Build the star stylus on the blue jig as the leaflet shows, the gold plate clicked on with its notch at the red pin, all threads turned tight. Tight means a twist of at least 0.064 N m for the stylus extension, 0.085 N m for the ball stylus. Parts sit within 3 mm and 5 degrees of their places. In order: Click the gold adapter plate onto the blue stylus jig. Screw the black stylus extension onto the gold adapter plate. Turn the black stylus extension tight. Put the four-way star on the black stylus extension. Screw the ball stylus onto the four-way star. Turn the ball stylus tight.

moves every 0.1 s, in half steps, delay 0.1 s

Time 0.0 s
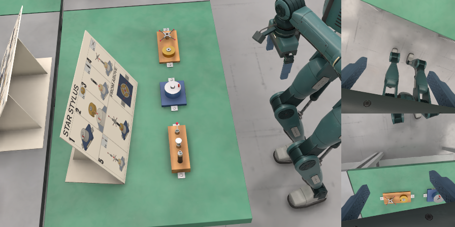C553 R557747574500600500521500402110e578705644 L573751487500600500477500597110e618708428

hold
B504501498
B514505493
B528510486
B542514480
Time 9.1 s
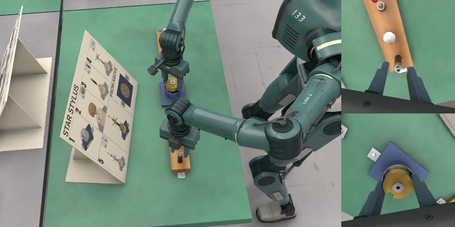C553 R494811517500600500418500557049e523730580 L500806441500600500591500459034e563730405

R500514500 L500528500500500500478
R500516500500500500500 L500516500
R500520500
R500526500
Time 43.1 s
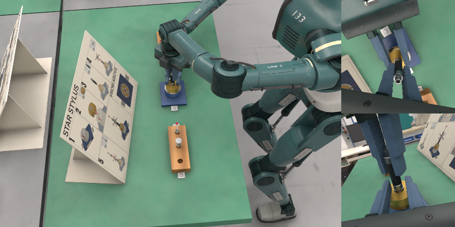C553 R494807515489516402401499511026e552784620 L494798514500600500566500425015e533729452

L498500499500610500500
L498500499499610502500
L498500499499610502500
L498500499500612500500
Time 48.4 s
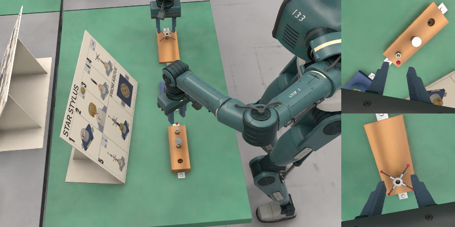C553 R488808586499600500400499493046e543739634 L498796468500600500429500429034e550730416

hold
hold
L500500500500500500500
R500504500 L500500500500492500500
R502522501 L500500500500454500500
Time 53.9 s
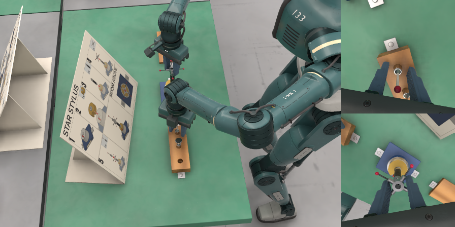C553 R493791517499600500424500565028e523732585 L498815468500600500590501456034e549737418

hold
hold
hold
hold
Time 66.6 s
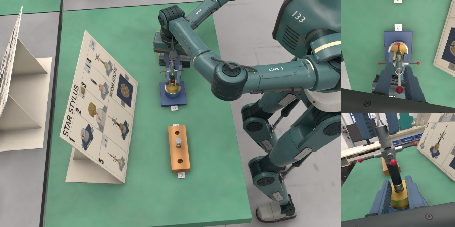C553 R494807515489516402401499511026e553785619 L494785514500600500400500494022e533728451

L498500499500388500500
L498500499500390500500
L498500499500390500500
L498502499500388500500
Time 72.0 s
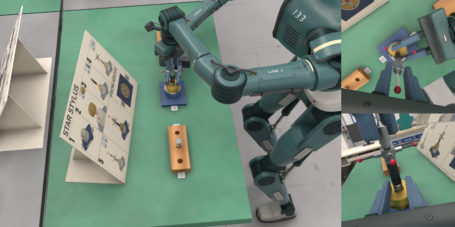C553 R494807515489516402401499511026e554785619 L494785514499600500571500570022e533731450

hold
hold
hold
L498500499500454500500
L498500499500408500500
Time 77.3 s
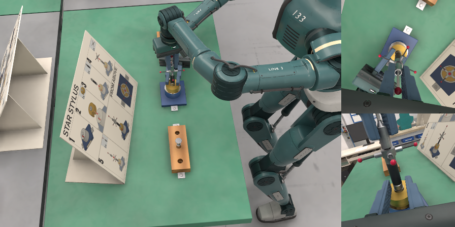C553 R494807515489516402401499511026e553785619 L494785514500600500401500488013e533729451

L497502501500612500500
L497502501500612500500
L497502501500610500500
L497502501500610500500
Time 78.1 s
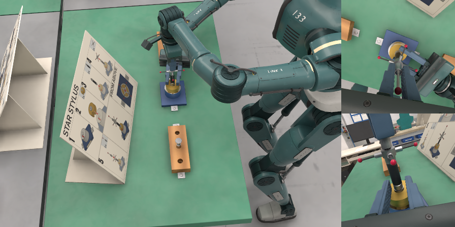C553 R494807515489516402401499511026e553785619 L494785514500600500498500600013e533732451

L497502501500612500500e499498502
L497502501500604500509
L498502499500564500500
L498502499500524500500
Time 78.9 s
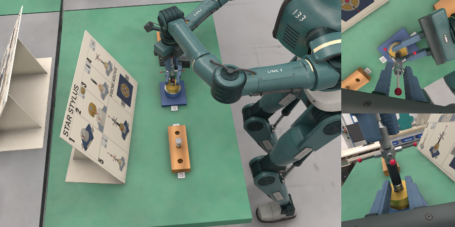C553 R494807515489516402401499511026e554785619 L494785514500600500571500570022e533732450

L500500500500406500500
L498502499500390500500
L498502499500390500500
L497502501500390500500
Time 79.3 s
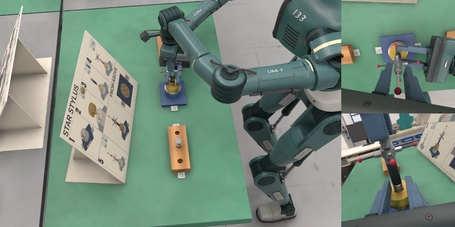C553 R494807515489516402401499511026e554785619 L494785514500600500504500600022e533731450

L497500501500388500500
L498500499500388500500e500492500
L498502499502388501500
L500502500502388501500
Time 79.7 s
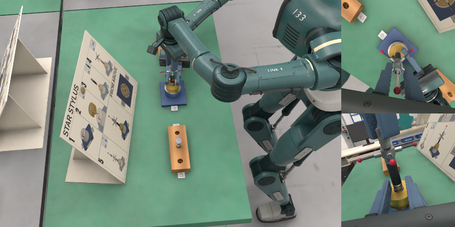C553 R494807515489516402401499511026e554784618 L494785514499600500428500570022e533730451

L500502500501388498500
L498500499501388498500
L498502499500390500500
L498502499500388500500e503488499
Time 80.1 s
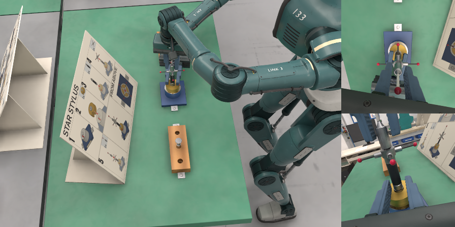C553 R494807515489516402401499511026e554784618 L494785514500600500401500483022e533730450

L499502502500388500500
L497500501500388500500
L498500499500390500500
L499502497500388500500
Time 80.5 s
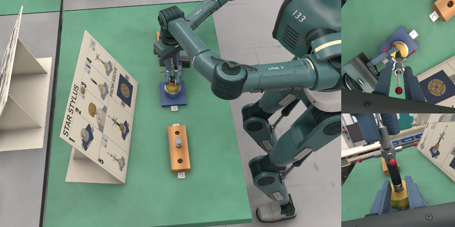C553 R494807515489516402401499511026e553785619 L494785514500600500447500415022e533728451

L498502499500388500500
L497500501500388500500
L499500502500388500500
L500502500500388500500
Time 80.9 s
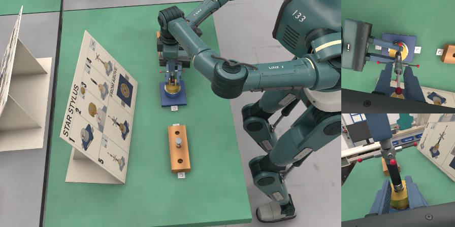C553 R494807515489516402401499511026e553785619 L494785515500600500527500404022e533727451

L498502499500390500500
L498502499500388500500
L498502499501388498500
L498500499501388498500
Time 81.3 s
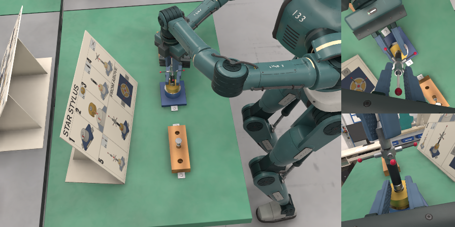C553 R494807515489516402401499511026e553785619 L494785514500600500585500447022e533725451

L498500499500396500500
L498500499500436500500
L498502499500476500500
L498502499
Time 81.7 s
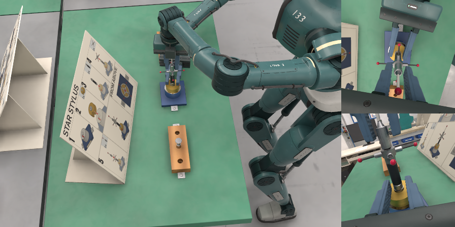C553 R494807515489516402401499511026e553785619 L494785514500600500600500494022e533724451

L500502500500500500489
hold
hold
L498500499500502500497
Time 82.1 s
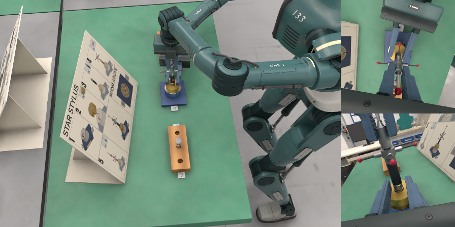C553 R494807515489516402401499511026e553785619 L494785514500600500600500494013e533724451

L498502499500508500500
L498502499500546500497
L497502501500588500497
L497502501500608500500
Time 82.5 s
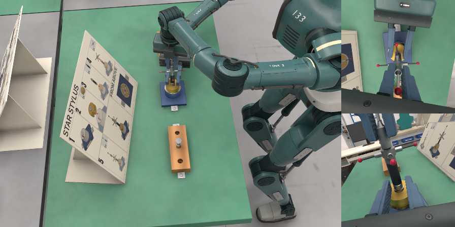C553 R494807515489516402401499511026e553785619 L494785514500600500592500461013e533725451

L498502499500612500500
L498502499500612500500
L498502499500612500500
L497502501500612500500e500500500
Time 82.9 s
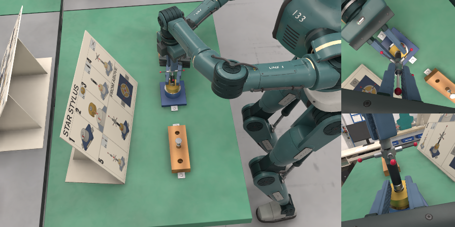C553 R494807515489516402401499511026e553785619 L494785514500600500533500406013e533727451

L497502501500612500500
L497502501500612500500
L498502499500612500500
L498502499502610501500
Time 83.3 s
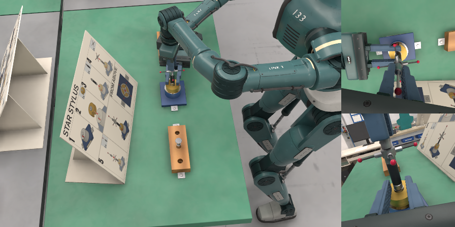C553 R494807515489516402401499511026e553785619 L494785514500600500452500412013e533728451

L497502501500612500500
L497502501500612500500
L497502501500612500500
L497502501500612500500
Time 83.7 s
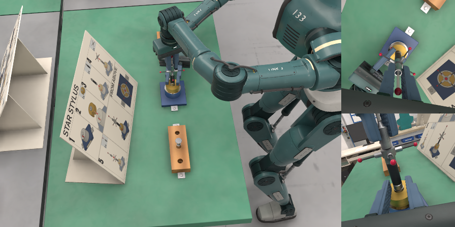C553 R494807515489516402401499511026e553785619 L494785514500600500403500477013e533729451

L497502501500612500500
L497502501502612501500
L497502501502612501500
L497502501500612500500
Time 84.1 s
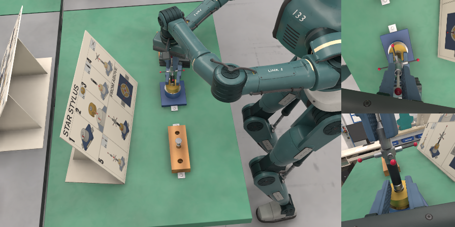C553 R494807515489516402401499511026e553785619 L494785514500600500418500557013e533731450

L497502501500612500500
L498502499500612500500
L498502499500612500500
L497502501500612500500
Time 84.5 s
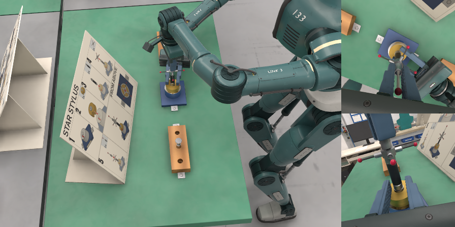C553 R494807515489516402401499511026e554785619 L494785514500600500487500599013e533732450

L497502501500610500500
L497502501500612500500
L497502501500604500509
L498502499499564502500
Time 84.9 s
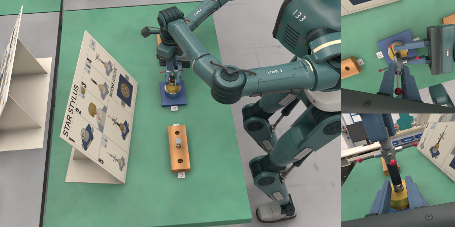C553 R494807515489516402401499511026e553785619 L494785514500600500563500577013e533732451

L498502499499524502500
L498502499500504500500
hold
hold
L500500500500454500500e499494502
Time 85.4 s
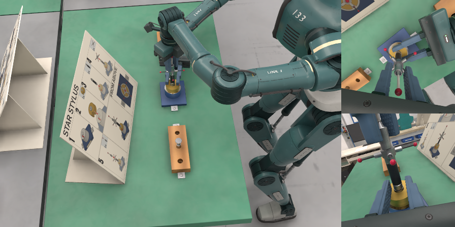C553 R494807515489516402401499511026e553785619 L494785514500600500571500570022e533732450

L500500500500408500500
L498500499500390500500
L498502499501388498500
L497502501500390500500
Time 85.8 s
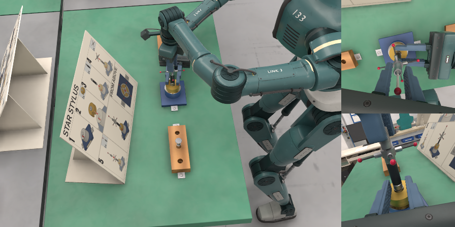C553 R494807515489516402401499511026e553785619 L494785514500600500515500599022e533731450

L497502501500390500500
L498500499502390501500e502488496
L498500499502388501500
L498500499500388500500
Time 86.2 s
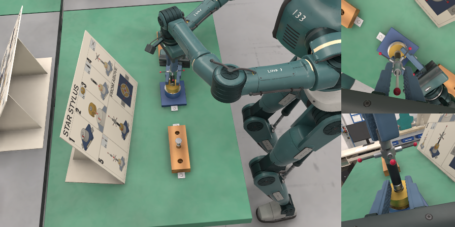C553 R494807515489516402401499511026e553785619 L494785514499600500437499577022e533730450

L500502500501390498500
L500502500501390498500
L498502499500390500500
L497500501500390500500
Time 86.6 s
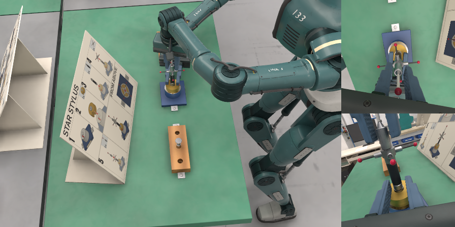C553 R494807515489516402401499511026e553785619 L494785514500600500400500495022e533729450

L498500499500390500500
L498502499500390500500
L498502499500390500500
L500502500501390498500
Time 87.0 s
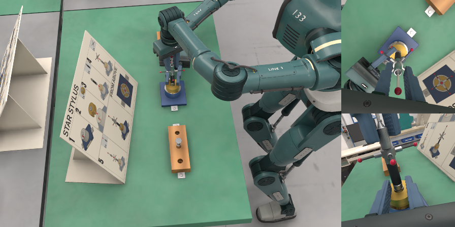C553 R494807515489516402401499511026e553785619 L494785514499600500428500430022e533728451

L500502500501388498500
L498502499500390500500
L497500501500388500500
L497500501500390500500
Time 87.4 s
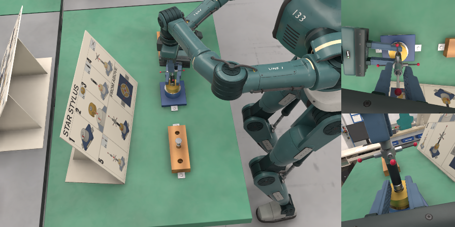C553 R494807515489516402401499511026e553785619 L494786514500600500503500400022e533728451

L498502499500390500500
L498502499500388500500e501484503
L498500499500388500500
L498500499500390500500
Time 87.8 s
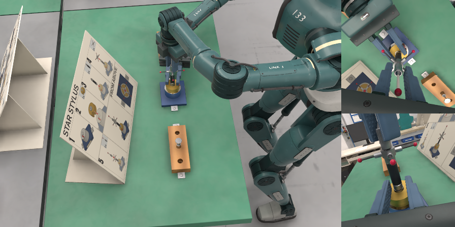C553 R494807515489516402401499511026e553785619 L494785514499600500576501435022e533725451

L500502500501390498500
L500502500501390498500
L498502499500396500500
L497500501500436500500
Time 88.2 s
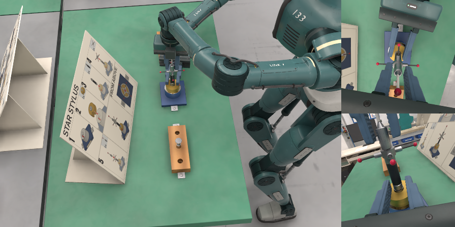C553 R494807515489516402401499511026e553785619 L494786514500600500599500511022e533724451

L497500501501478498500
hold
L498502499500500500489
hold
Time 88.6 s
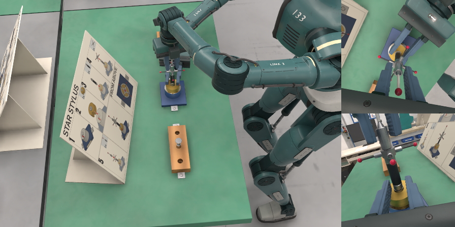C553 R494807515489516402401499511026e553785619 L494785514500600500595500530020e533723451

hold
L498502499500500500497
L498502499500508500500
L498502499500546500497
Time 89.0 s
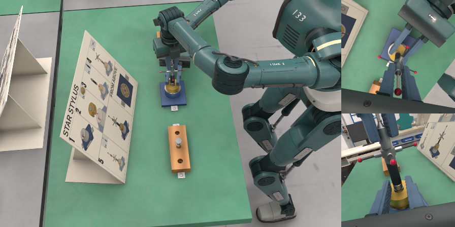C553 R494807515489516402401499511026e553785619 L494785514500600500596500530013e533723451

L498502499500588500500
L498502499500606500500
L498502499500610500500
L498502499500610500500
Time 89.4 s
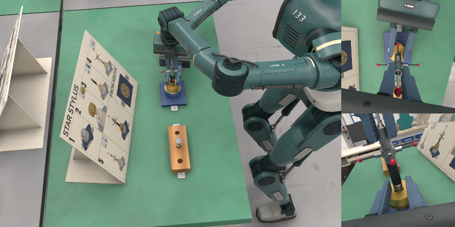C553 R494807515489516402401499511026e553785619 L494785514500600500594500467013e533725451

L498500499500612500500
L498500499500610500500
L498500499499610502500
L497500501499610502500
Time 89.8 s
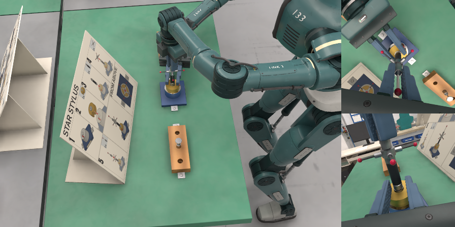C553 R494807515489516402401499511026e553785619 L494785514500600500539500408013e533727451

L497500501500610500500
L497500501500612500500
L497500501500610500500
L497500501500610500500
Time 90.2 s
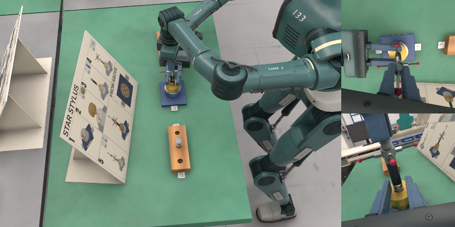C553 R494807515489516402401499511026e553785619 L494786514500600500458500409013e533729451

L497500501500612500500
L497500501500612500500
L497500501500610500500
L497500501500610500500
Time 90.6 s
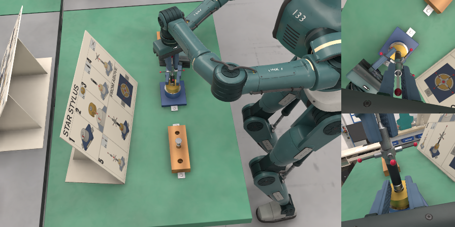C553 R494807515489516402401499511026e553785619 L494786514500600500405500470013e533730451

L497500501500612500500
L497500501500612500500
L499500502500610500500
L498500499500610500500e501496498
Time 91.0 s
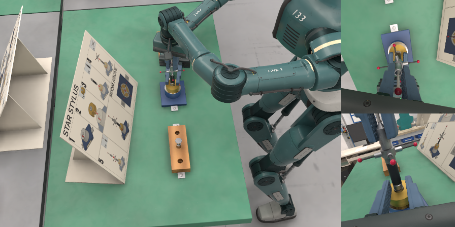C553 R494807515489516402401499511026e554785619 L494786514500600500413500550013e533731451

L498500499500612500500
L497500501500612500506
L497500501500610500500
L497500501500612500500
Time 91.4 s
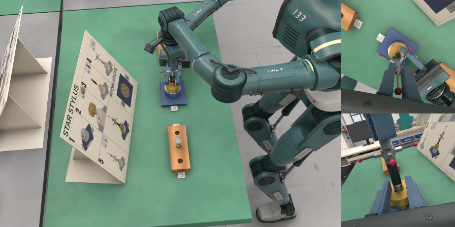C553 R494807515489516402401499511026e554785619 L494785514499600500478500598014e533731450

L498500499500612500500
L500502500500612500500
L500502500500604500510
L498502499500564500509
